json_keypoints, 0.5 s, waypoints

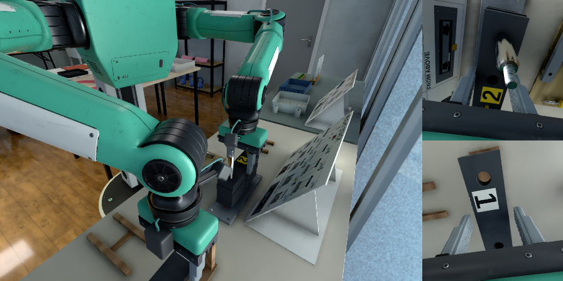R 712 -303 114, 1 -7 -100, 98 18 0, 59. L 625 -24 110, -1 7 -100, -98 -18 0, 45. Base. Camera 875 -399 462, -59 61 -53, 72 70 1
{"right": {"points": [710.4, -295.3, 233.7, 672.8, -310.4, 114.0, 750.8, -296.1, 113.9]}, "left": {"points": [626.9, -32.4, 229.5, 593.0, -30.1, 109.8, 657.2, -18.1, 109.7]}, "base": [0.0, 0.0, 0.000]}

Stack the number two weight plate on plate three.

{"right": {"points": [709.6, -295.2, 228.7, 685.6, -307.9, 108.9, 737.0, -298.5, 109.0]}, "left": {"points": [625.4, -33.5, 227.3, 585.0, -31.5, 107.6, 663.0, -16.9, 107.8]}, "base": [-0.1, 0.0, 0.000]}
